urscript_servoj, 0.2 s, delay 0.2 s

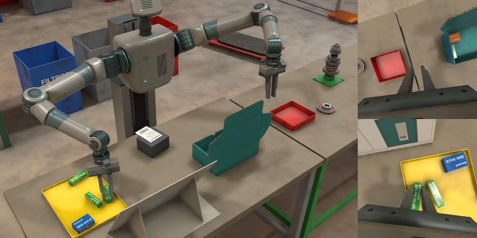R joints 100 78 -114 107 -105 66 -127, 557 -547 23, 25 -9 -97, -35 -94 0, 23. L joints 125 53 -121 101 106 -79 34, 611 365 209, 10 -1 -100, -13 -99 -1, 24. Torso joints 635. Base. Camera 1700 -1024 1266, -66 49 -57, 60 80 -1
servoj([1.7444, 1.3606, -1.9873, 1.8698, -1.8311, 1.1564, -2.2091]) # right
rq_move(209) # right
servoj([2.1740, 0.9304, -2.1190, 1.7678, 1.8415, -1.3829, 0.5971]) # left
rq_move(206) # left
set_torso([0.635])
set_base([0.000, 0.000, 0.0000])

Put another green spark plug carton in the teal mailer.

servoj([1.8174, 1.3764, -1.9279, 1.8958, -1.7750, 1.2767, -2.2328]) # right
rq_move(255) # right
servoj([2.1747, 0.9309, -2.1193, 1.7691, 1.8405, -1.3833, 0.5979]) # left
set_base([0.000, 0.000, -0.0002])
